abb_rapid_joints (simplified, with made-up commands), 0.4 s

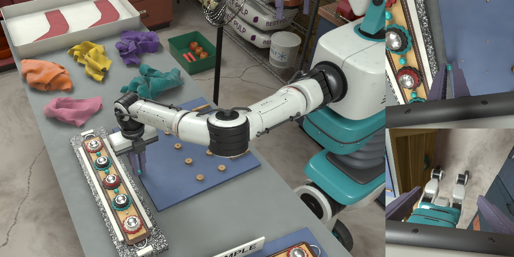R joints 118 22 -96 74 -47 106 -122, 425 -85 280, -29 12 -95, -2 -99 -12, 128. L joints 47 106 -64 87 102 -75 -22, 279 650 36, -1 0 -100, -8 -100 0, 13. Torso joints 353. Base. Camera -399 908 923, 59 -40 -71, -56 -83 0
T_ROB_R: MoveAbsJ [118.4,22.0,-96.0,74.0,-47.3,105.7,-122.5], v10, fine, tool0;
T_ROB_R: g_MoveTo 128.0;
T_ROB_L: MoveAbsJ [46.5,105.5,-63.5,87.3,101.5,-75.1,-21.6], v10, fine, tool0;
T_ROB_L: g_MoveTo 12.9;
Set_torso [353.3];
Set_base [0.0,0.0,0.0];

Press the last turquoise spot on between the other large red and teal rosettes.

T_ROB_R: MoveAbsJ [118.5,22.0,-96.0,74.0,-47.3,105.7,-122.4], v10, fine, tool0;
T_ROB_L: MoveAbsJ [48.5,110.7,-59.2,84.4,104.3,-83.1,-27.8], v200, fine, tool0;
T_ROB_L: g_MoveTo 0.0;
Set_base [0.2,0.0,0.0];
